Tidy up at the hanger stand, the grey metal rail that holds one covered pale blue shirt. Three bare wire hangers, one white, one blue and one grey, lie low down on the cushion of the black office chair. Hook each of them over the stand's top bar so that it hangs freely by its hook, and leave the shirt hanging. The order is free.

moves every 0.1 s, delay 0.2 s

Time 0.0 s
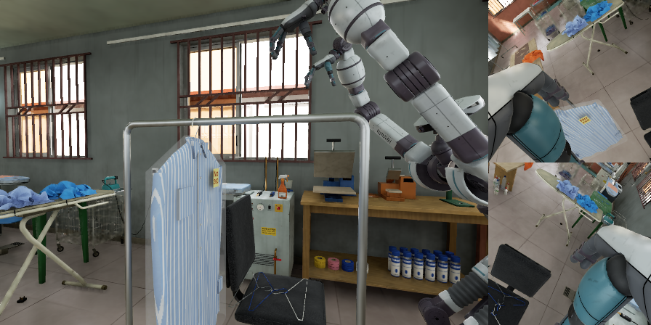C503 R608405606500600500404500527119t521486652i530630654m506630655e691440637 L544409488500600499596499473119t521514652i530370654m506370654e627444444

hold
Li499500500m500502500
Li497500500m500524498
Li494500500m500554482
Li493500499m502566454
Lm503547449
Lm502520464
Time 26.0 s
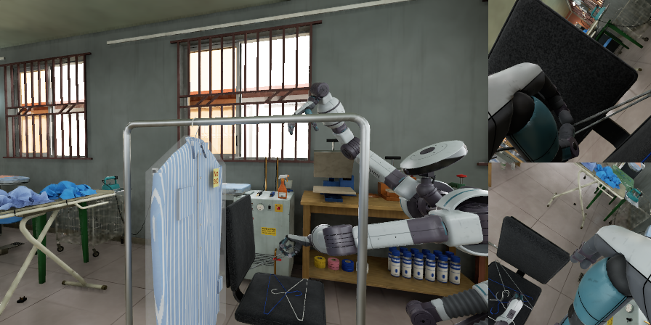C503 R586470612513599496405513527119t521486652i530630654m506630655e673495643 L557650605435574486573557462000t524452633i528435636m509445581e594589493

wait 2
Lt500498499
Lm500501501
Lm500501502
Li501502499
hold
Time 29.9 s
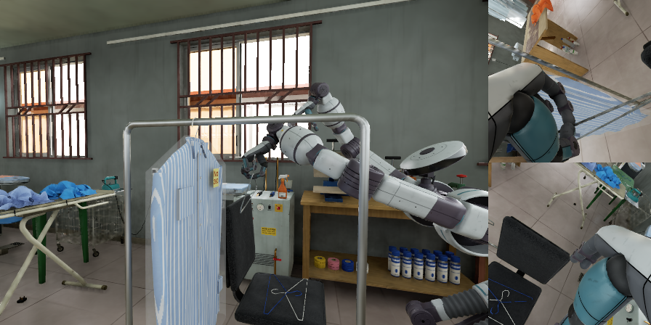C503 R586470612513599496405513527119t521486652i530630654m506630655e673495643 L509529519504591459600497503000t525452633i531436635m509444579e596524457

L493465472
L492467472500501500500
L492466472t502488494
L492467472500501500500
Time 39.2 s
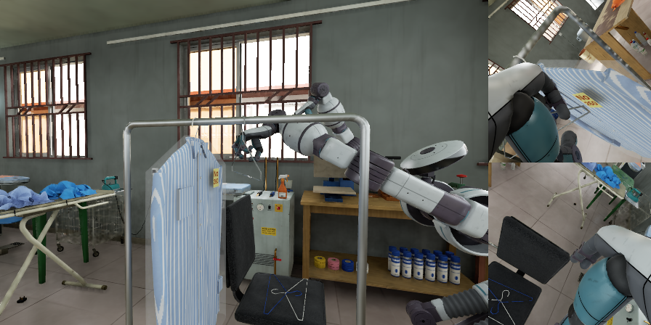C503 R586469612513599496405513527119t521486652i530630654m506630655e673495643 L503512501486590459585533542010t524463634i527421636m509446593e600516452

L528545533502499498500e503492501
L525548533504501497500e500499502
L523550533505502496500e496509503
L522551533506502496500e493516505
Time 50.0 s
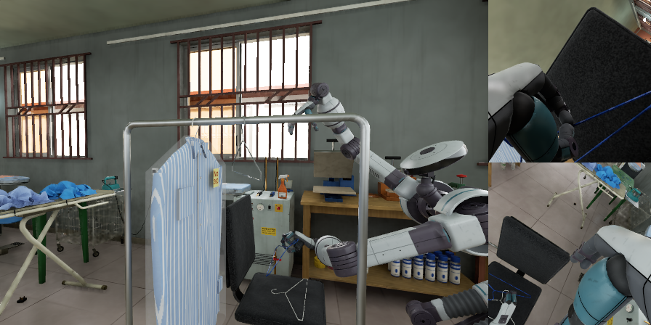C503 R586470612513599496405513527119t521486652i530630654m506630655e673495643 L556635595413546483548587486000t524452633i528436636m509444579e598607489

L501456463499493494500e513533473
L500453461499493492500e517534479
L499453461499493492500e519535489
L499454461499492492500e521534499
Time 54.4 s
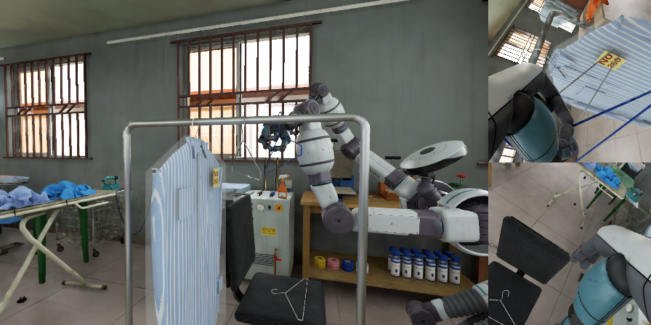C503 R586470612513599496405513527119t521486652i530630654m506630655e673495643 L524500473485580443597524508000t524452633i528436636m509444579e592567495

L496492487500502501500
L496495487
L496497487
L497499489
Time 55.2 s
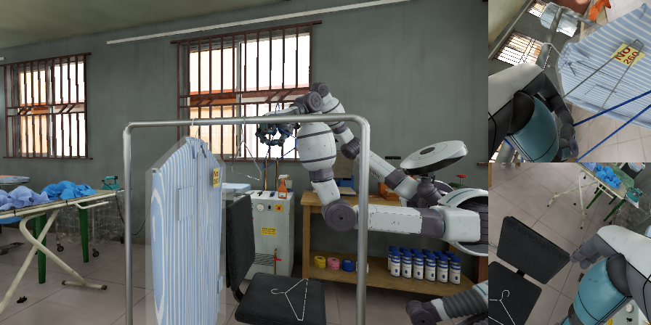C503 R586470612513599496405513527119t521486652i530630654m506630655e673495643 L520496462482581444596526506000t524452633i528436636m509444579e591562490

L498505493
L498506494501500500500
L498506495503500500500
L499506497504500499500
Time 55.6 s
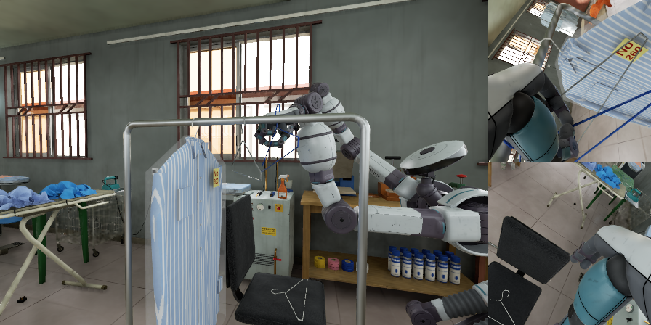C503 R586470612513599496405513527119t521486652i530630654m506630655e673495643 L519498459482581444596526506000t524452633i528436636m509444579e590563488

L500507500506500498500
L500507502508500497500
L501505504509500497500
L501504504509500498500
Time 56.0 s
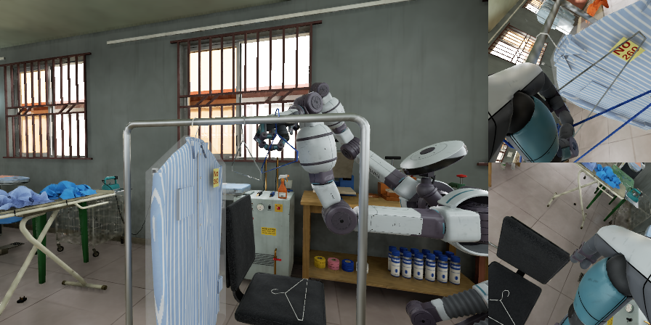C503 R586470612513599496405513527119t521486652i530630654m506630655e673495643 L519501458483585450597523508000t524452633i528436636m509444579e590564488

L502502504507500498500
L501501502504500499500
L500501501
hold
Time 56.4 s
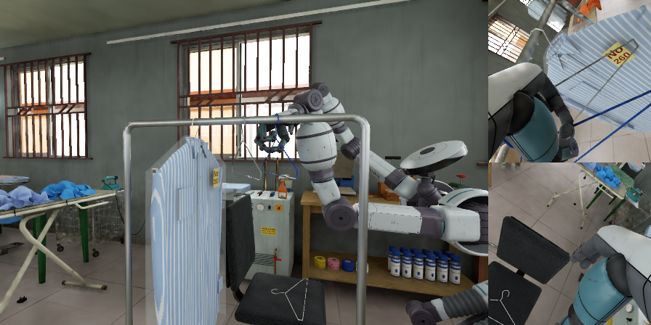C503 R586470612513599496405513527119t521486652i530630654m506630655e673495643 L520503460487591460598519510000t524452633i528436636m509444579e591561490

hold
hold
Lt502494498i502506496
Lt500499500i500501500
Lt500501500i500499500
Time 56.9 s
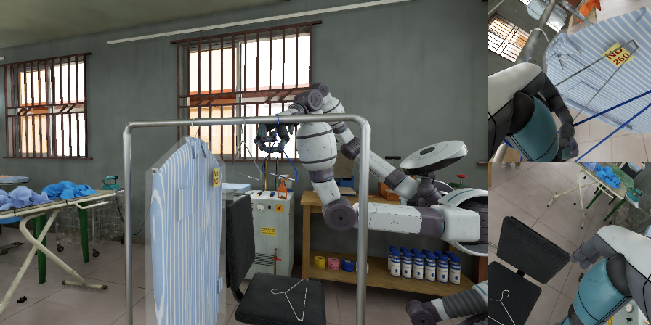C503 R586470612513599496405513527119t521486652i530630654m506630655e673495643 L520503460486591461598519510000t524452633i528436636m509444579e591561490

hold
Lt500502500i499499500
Lt500502500i499498500
Lt500505500i499493500m500501504
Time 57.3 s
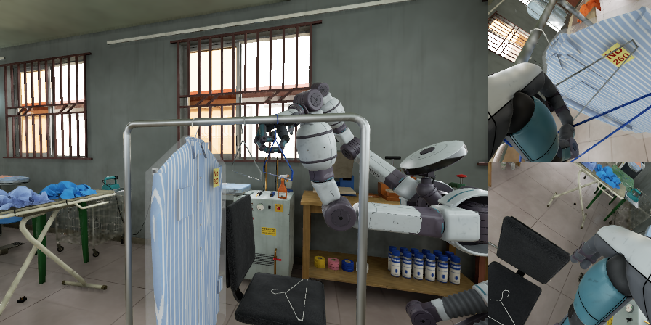C503 R586470612513599496405513527119t521486652i530630654m506630655e673495643 L520503460487591461598519510000t524453633i528435636m509444579e591561490

Lt500508500i499490500m500502508
Lt500510500i498489500m500502509
Lt500507500i499493499m500501509
Lt500503500m500500506
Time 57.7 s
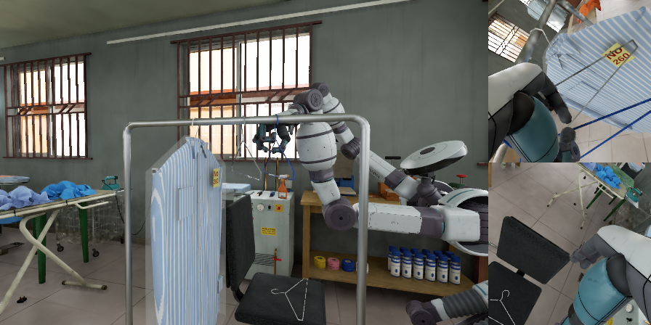C503 R586470612513599496405513527119t521486652i530630654m506630655e673495643 L520503460486591461598519510003t524459633i527426636m509446585e591561490

Lt501499500
Lt500499500i500499500m500499502
Lt500499500
hold
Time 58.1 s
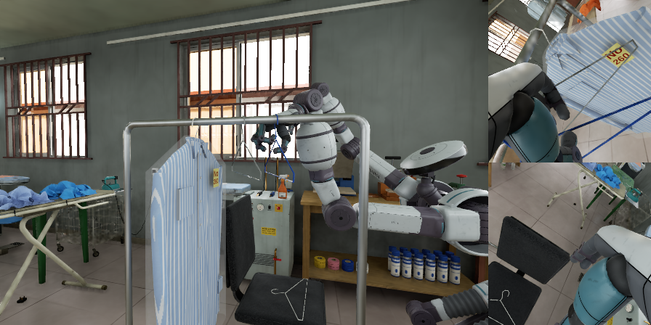C503 R586470612513599496405513527119t521486652i530630654m506630655e673495643 L520503460486591461598519510010t524463633i526421635m509446592e591561490

hold
L500497501
L501494502
L502489505
L502487509
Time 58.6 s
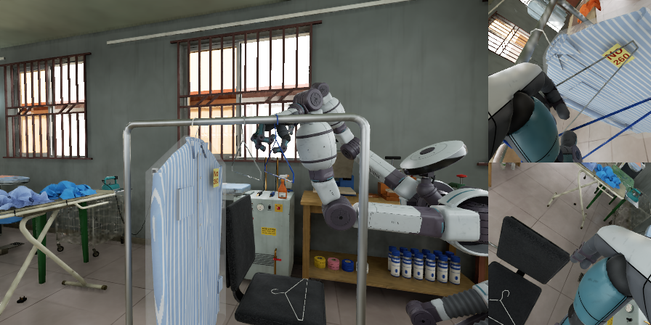C503 R586470612513599496405513527119t521486652i530630654m506630655e673495643 L520502461487591461598519510010t524463633i526420635m509445593e591560490

L502487518
L502490528
L503495539
L503499547
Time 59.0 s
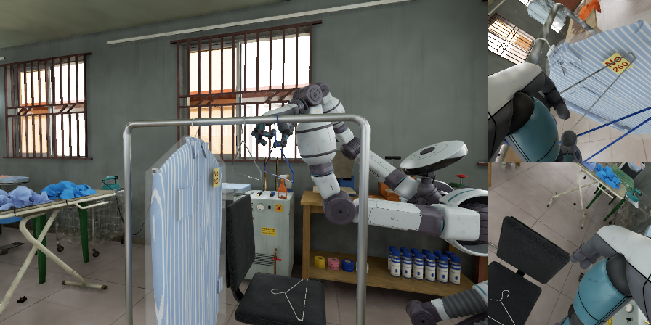C503 R586469612513599496405513527119t521486652i530630654m506630655e673495643 L521497468487591461598519510010t524463633i526420635m509445593e592555494

L504505551501501500500e506505523
L506510551501502502500e506513523
L508520547501504504500e506528522
L510530544502505507500e504542515
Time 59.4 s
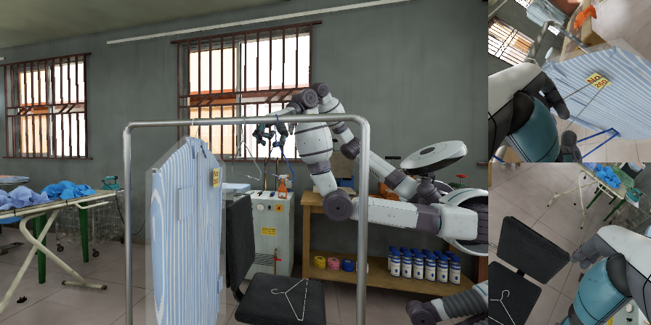C503 R586470612513599496405513527119t521486652i530630654m506630655e673495643 L523498487486591461598519510010t524463633i526420635m509445593e594555502

L513541542503508509500e503558503
L515548539504510511500e501567487
L516552536504510511500e503569478
L518554535504510509500e506565475
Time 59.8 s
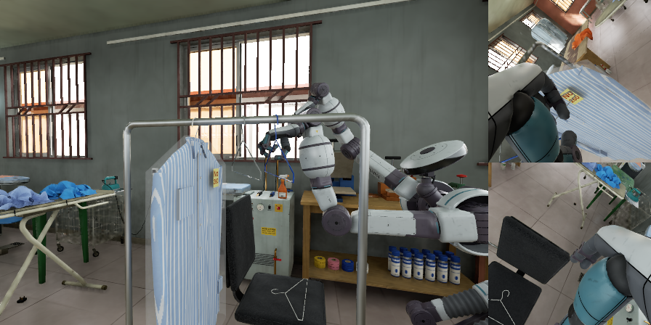C503 R586470612513599496405513527119t521486652i530630654m506630655e673495643 L527512507471589466595531501010t524463633i526420635m509445593e596573508

L520554536504510506500e513560487
L521554535503510503500e520556502
L522552534503509499500e518546497
L523552532502508496500e516539493
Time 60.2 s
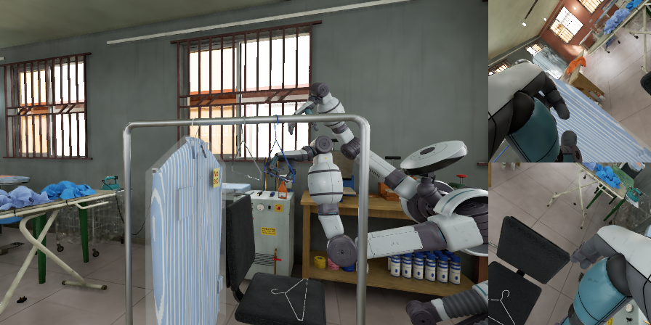C503 R586469612513599496405513527119t521486652i530630654m506630655e673495643 L535535523454586476589544489010t524463633i526420635m509445593e599601500

L523552531502508495500e519538500
L524553532502508494500e517535495
L524552533501508494500e518533494
L524552531501508494500e524534501
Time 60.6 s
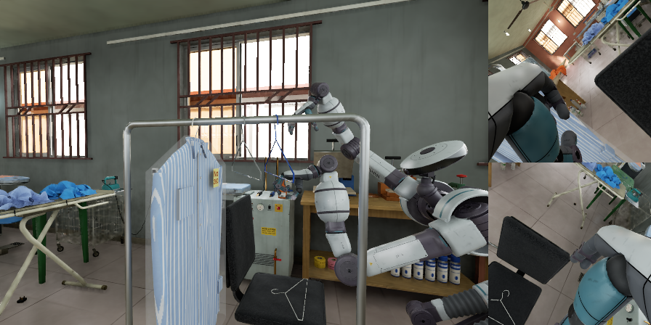C503 R586470612513599496405513527119t521486652i530630654m506630655e673495643 L545557537455588484589541479010t524463633i526420635m509445593e608621499

L525551532502508494500e525533501
L524551532502508494500e520529491
L523552532501508494500e521528491
L523552532501508494500e515523483
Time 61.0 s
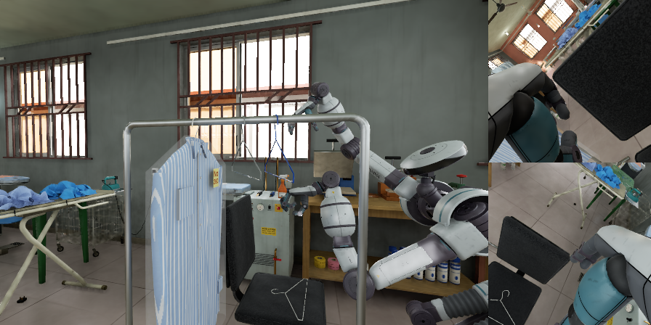C503 R586470612513599496405513527119t521486652i530630654m506630655e673495643 L557580552461592490589535469010t524463633i526420635m509445593e617636497

L524551532502508494500e503513467
L524552531502508494500e493503456
L524552531502508494500e489496456
L523552532502508494500e487491460
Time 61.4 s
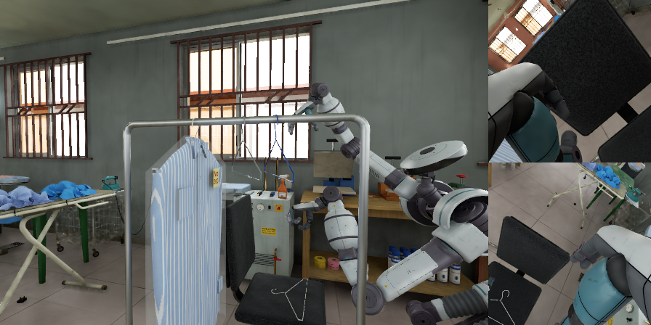C503 R586470612513599496405513527119t521486652i530630654m506630655e673495643 L567602566467594495587528459010t524463633i526420635m509445593e622645488

L523552532502508493500e490491469
L523552531502508493500e503504485
L522551530502508494500e516517498
L520551531502508494500e520522504
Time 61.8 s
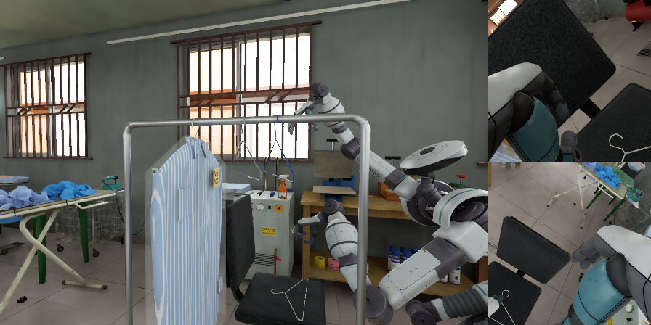C503 R586470612513599496405513527119t521486652i530630654m506630655e673495643 L578625580475597500584522450010t524463633i526420635m509445593e618642472

L514549528502506494500e519519505
L508548524501505495500e516516504
L500544520500503495500e513512504
L495543517500501495500e511509506
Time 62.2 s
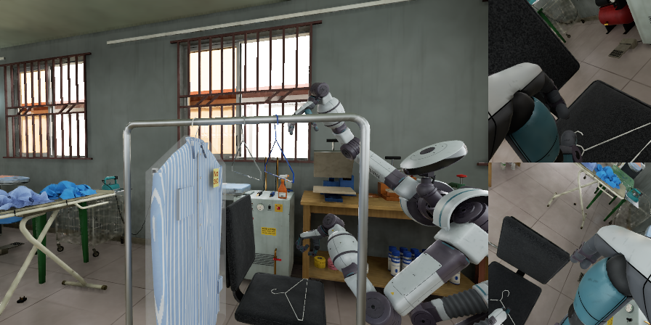C503 R586470612513599496405513527119t521486652i530630654m506630655e673495643 L587647593483599503580515442010t524463633i526420635m509445593e625650473

L490541515500500495500e508507506
L488541513499500495500
L487540513499500496500
L488539513499500496500
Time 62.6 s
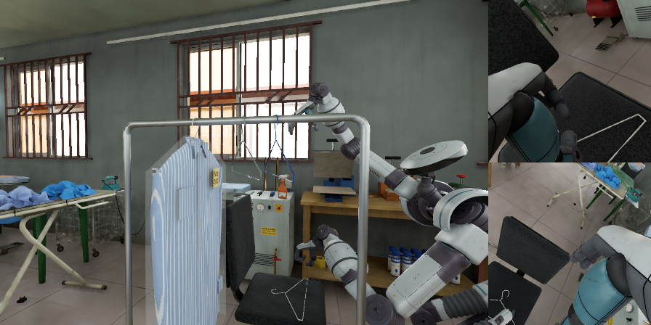C503 R586470612513599496405513527119t521486652i530630654m506630655e673495643 L585668601493600502580507440010t524463633i526420635m509445593e630655477

L489536511499500496500
L490530509500500497500e502500507
L492522507500500498500
L494514504500500499500
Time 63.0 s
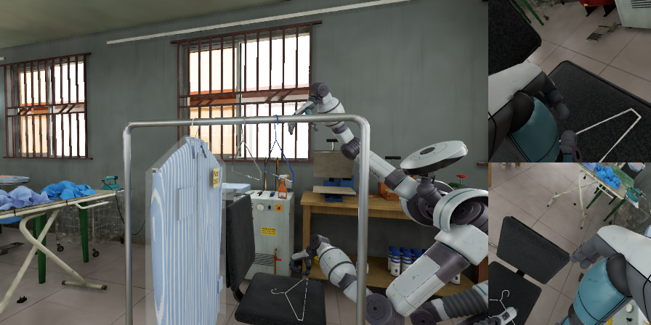C503 R586470612513599496405513527119t521486652i530630654m506630655e673495643 L582682606499600500580501440010t524463633i526420635m509445593e632656481

L498506502
L499501500
hold
hold
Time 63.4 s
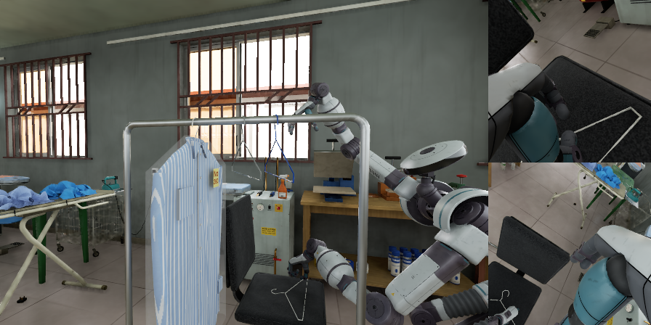C503 R586470612513599496405513527119t521486652i530630654m506630655e673495643 L580688608500600500580500440010t524463633i526420635m509445593e633656483

L498503500
L497507501
L495512502
L494515502
L494517502
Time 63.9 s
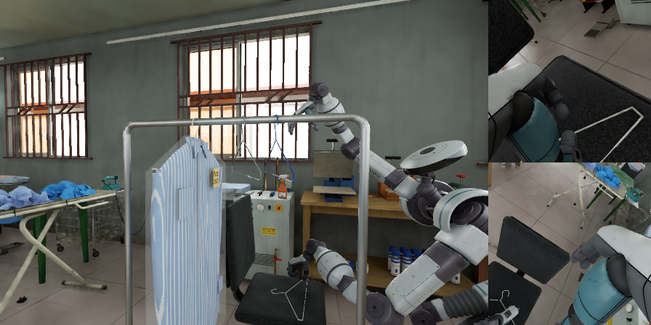C503 R586470612513599496405513527119t521486652i530630654m506630655e673495643 L579689608500600500580500440010t524463633i526420635m509445593e633656483

L495516501
L497513501500500500500
L499510500
L500507500
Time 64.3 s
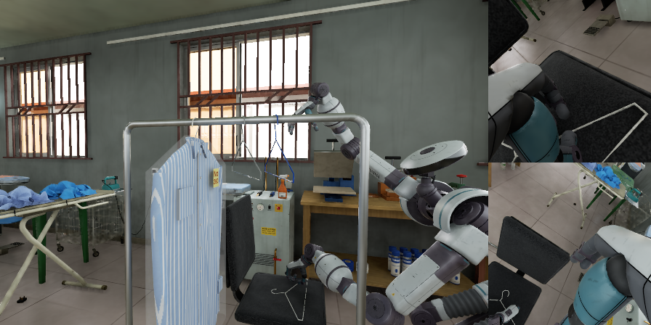C503 R586470612513599496405513527119t521486652i530630654m506630655e673495643 L577696609500600500580500440010t524463633i526420635m509445593e634657484

L500504500
L500502500
hold
Li500500501
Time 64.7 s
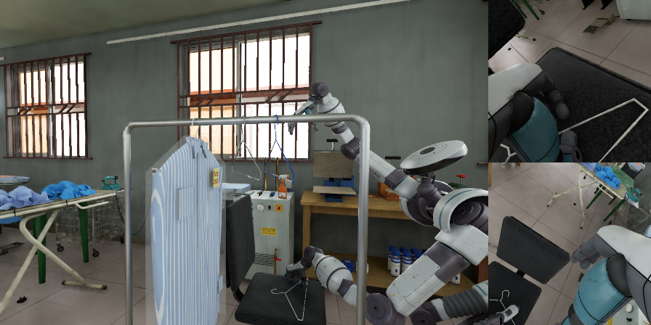C503 R586469612512599496405513527119t521486652i530630654m506630655e673495643 L577699609500600500580500440010t524463633i526421634m509445593e635658484

hold
Lt500499500
Lt500495500i500504501
hold
Li500504501
Lt500497500i500504500
Li500504500
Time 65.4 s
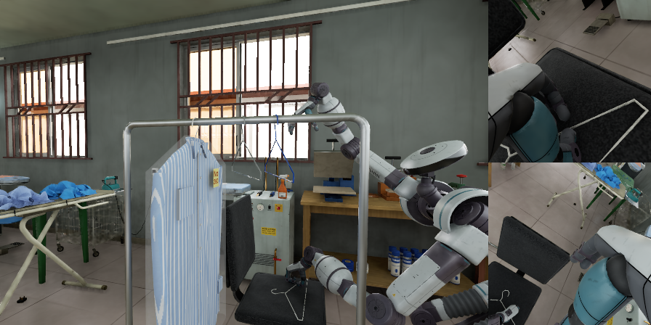C503 R586470612513599496405513527119t521486652i530630654m506630655e673495643 L577699609500600500580500440004t524459633i527424635m509445593e635658484

Lt500497500i500504501
L500502499t500497500i500504501
Lt500496500i500504501
Lt500496500i500504501
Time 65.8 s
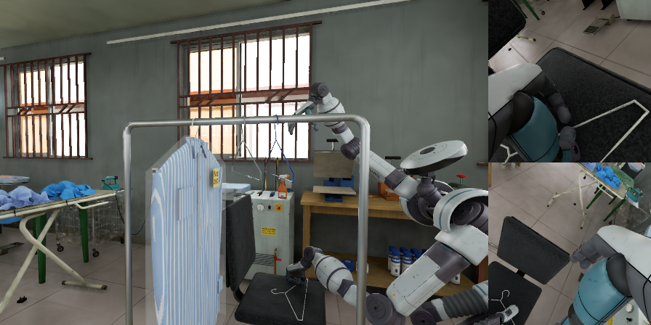C503 R586470612513599496405513527119t521486652i530630654m506630655e673495643 L577699609500600500580500440000t524456633i527429635m509445593e635658484

Lt500496500i500504501
Lt500496500
Lt500499499i500501500
Lt501496497i501503498m500500498
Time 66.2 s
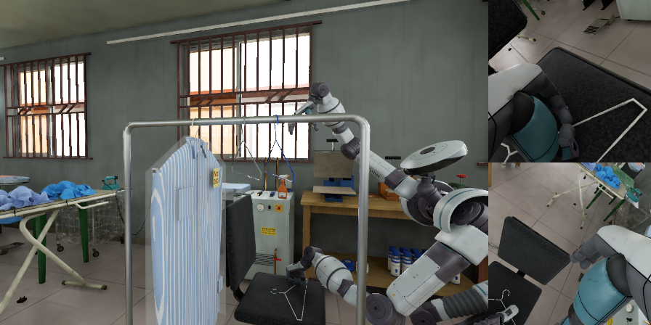C503 R586469612513599496405513527119t521486652i530630654m506630655e673495643 L577699609500600500580500440000t524452634i528434635m509445593e635658484

Lt501494496i501505497m500501496
Lt501493496i501506497
Lm500500496
Lm500500496
L501501500t501494497i501505498m500500496
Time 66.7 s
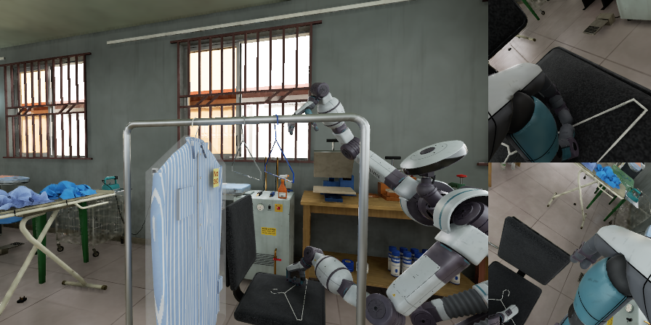C503 R586470612513599496405513527119t521486652i530630654m506630655e673495643 L577699609500600500580500440000t524452633i528434635m509446589e635658484

L501499500498500501500t501495497i501504498m500500496
L501496500497500502500m500500496
L501491500496499502500m500500496
L502486500494498504500m500500496e492492508
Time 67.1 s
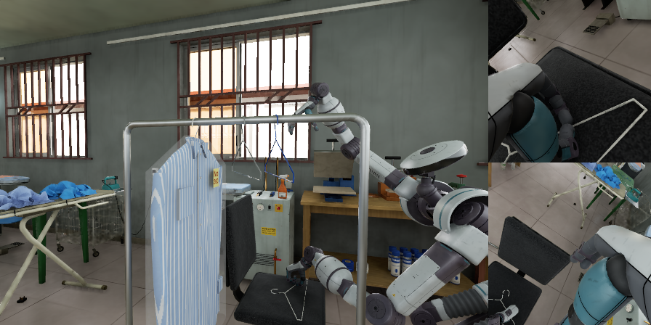C503 R586470612513599496405513527119t521486652i530630654m506630655e673495643 L577699609500600499580500440000t524452633i528434635m509446585e635658484

L504482500491497506500t500496498m500499497
L507479500489496507500
L509475500489494507500i500503498m500499499
L512471499490492507500
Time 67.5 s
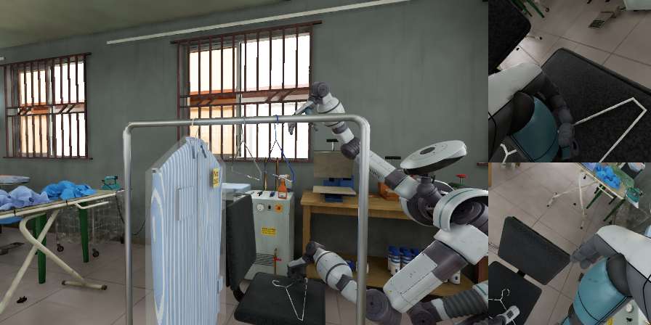C503 R586470612513599496405513527119t521486652i530630654m506630655e673495643 L578692608492599488582499443000t524451633i528434635m509445579e632654489

L513467498491491508500t501498499
L514465498492490507500m500500502e494489521
L514463497493489506500e492486520
L514462497495489506500e485479517
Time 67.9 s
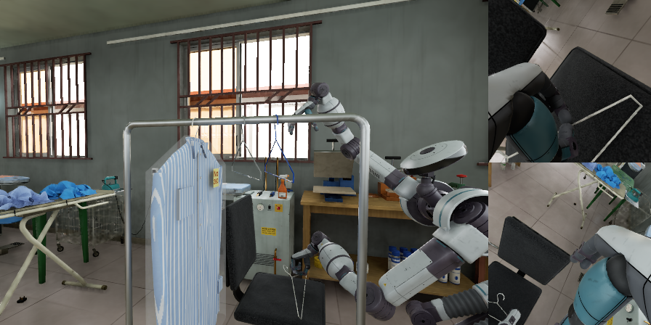C503 R586470612513599496405513527119t521486652i530630654m506630655e673495643 L582681607485596475587502452000t524452633i528434635m509444579e631652495

L514462497496490505500e477471513
L512466496497491504500e474467511
L510471499498493503500e473464509
L510479507500497502500t500496499m500500499e465450507
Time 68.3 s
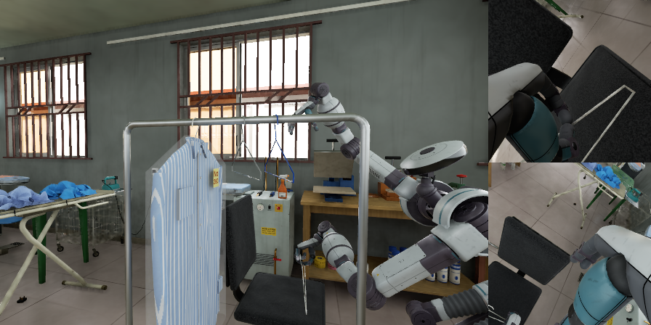C503 R586470612513599496405513527119t521486652i530630654m506630655e673495643 L588665605481592467594507465000t524452633i528434635m509445581e625643502

L509486510e458433505
L503493502500499499500e458424502
L496497490499496498500e464426499
L495499489499496498500e479453498
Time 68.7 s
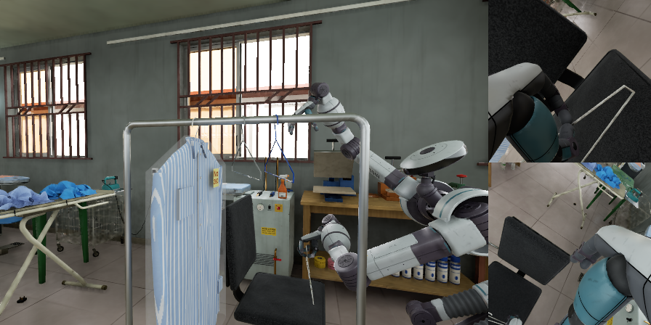C503 R586470612513599496405513527119t521486652i530630654m506630655e673495643 L592655607478591465595512470000t524452633i528434635m509445580e606614505

L498499495e493482499
hold
hold
hold
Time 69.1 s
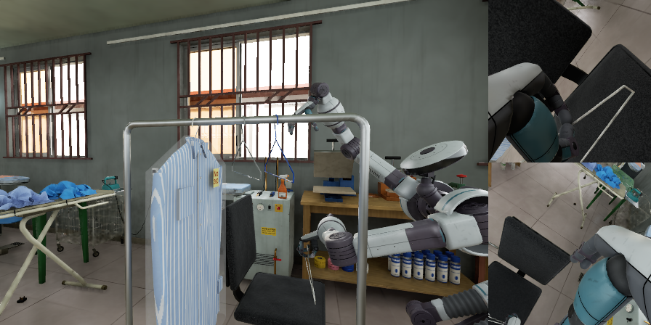C503 R586470612513599496405513527119t521486652i530630654m506630655e673495643 L591655604480591463596511474000t524452633i528434635m509445580e601602504

R501496500e501495499 L500496500e506509499
R502488500e503489498 L500489500e513517498
R503481499e503483497 L500482500500500501500e517514498
R503476498e502479496 L500476500e518508499
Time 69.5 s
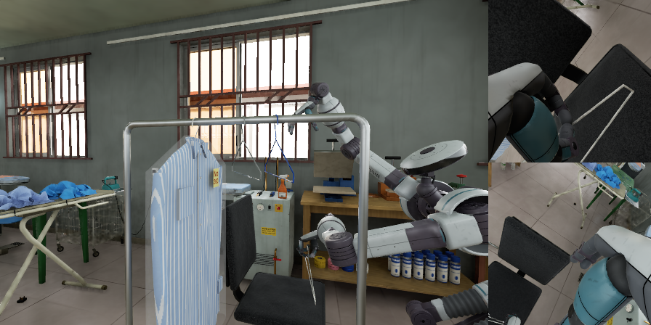C503 R586469612513599496405513527119t521486652i530630654m506630655e673494643 L591654604481591463596510474000t524452633i528434635m509445580e601603504

R502473498e501476493 L500473500e519504500
R500475499e501477494 L500475500e518500501
R499478500501500501500e501479496 L500478500e516496501
R499479501e501480497 L500480500e514494501
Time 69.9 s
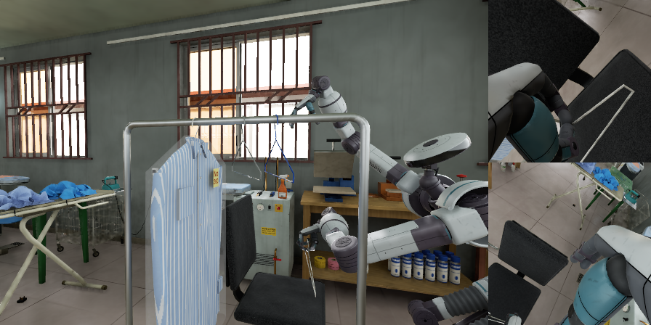C503 R587458612513599496405513527119t521486652i530630654m506630655e674485641 L591644604480591464596510474000t524452633i528434635m509445580e609607503

R500479501e501480497 L500480500e513493501
R500480500e501481497 L500480500e513492502
R500481500e501481497 L500480500e513492502
R499480500e501480496 L500480500e514493502
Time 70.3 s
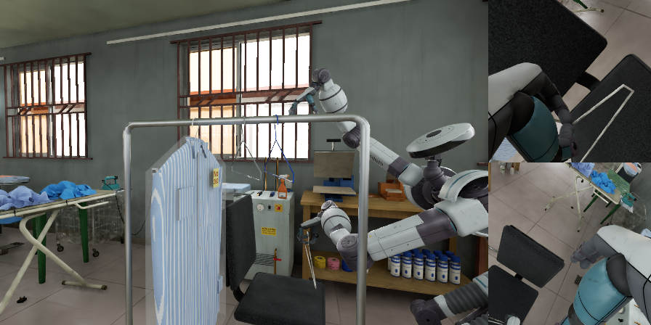C503 R587449612512599496404512527119t521486652i530630654m506630655e674476639 L591634604480591463596510474000t524452633i528434635m509445580e615605503

R499480500e500480496 L500480500e514494503
R499481500e500481496 L500481500e515494503
R499482500e500481497 L500482500e516496504
R499482501500500500500e500481497 L500482500e518498505
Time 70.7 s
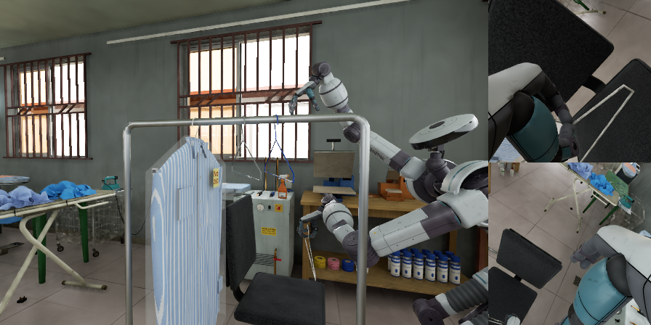C503 R587440612512599496404512527119t521486652i530630654m506630655e674467637 L591625604480591464596510474000t524452633i528434635m509445580e621602504

R498486501e500484499 L501487500e521500505
R498493500500500499500e500490502 L501493500e522505505
L501499500499500500500e517509505
R499501501 Le508507503
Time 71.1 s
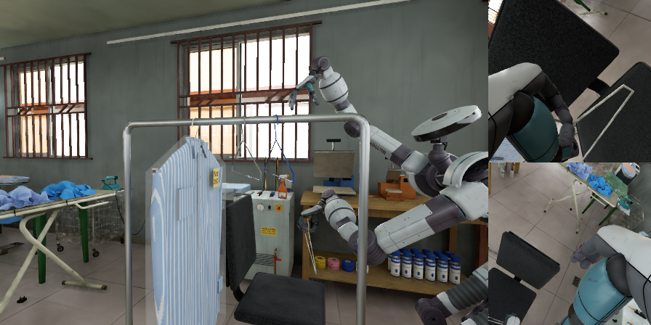C503 R587432612512599496404513527119t521486652i530630654m506630655e674459636 L591618604481591463596510474000t524452633i528434635m509445580e629601506

R499500501
hold
hold
L500494500t500496498i501505498e495495500
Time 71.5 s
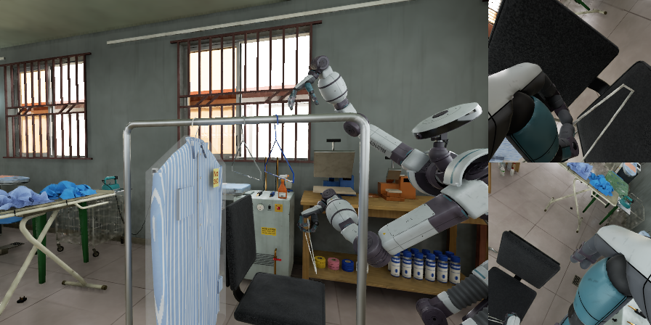C503 R586432612513599496405514527119t521486652i530630654m506630655e674458636 L591618603481591463596509474000t524452633i528434635m509445580e634604507

L499488500t501492496i502508496m500500501e489489498
L496478497501500501500t501489494i502511493e480479494
L493469493t501488494i502511493m500500499e487487496
L489459487502501502500i502512493e509509504
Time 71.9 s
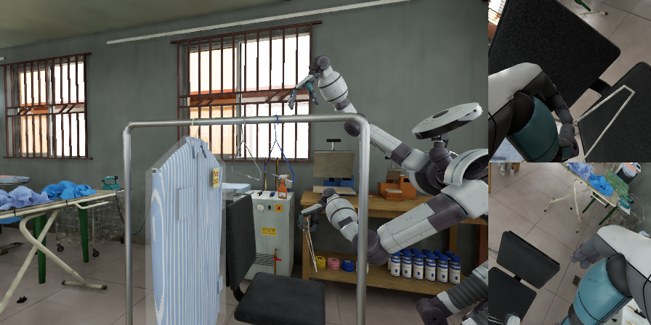C503 R586432612513599496405513527119t521486652i530630654m506630655e674458636 L591615603481591463596510474000t524452633i528434635m509445580e632601507

L486453483503501503500e519518508
L481450478503500504500t501490495i500510494e511509505
L479450474502500505500e502501502
L479455469500499504500e504503503
